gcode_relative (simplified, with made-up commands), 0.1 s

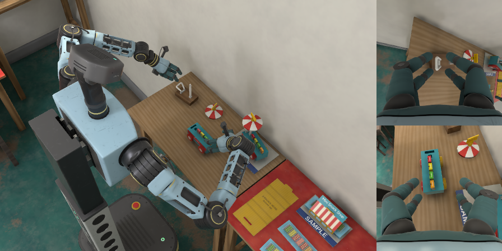R 463 -133 95, 7 71 -70, 99 -14 -5, 74, tips 19 -45 131, 19 45 131, -19 44 131, -19 -45 131. L 546 260 102, 53 -36 -77, 13 -86 50, 24, tips 19 20 131, 19 -20 131, -19 -20 131, -19 20 131. Base. Camera -230 -840 1578, 35 46 -81, 78 -63 -2

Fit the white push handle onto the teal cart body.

T1 G91 G1 X-1.6 Y-2.1 Z0.2 A0.3 B-0.1 C0.5 S74.2
T2 G91 G1 X0.0 Y0.0 Z0.0 A0.0 B0.0 C0.0 S23.5
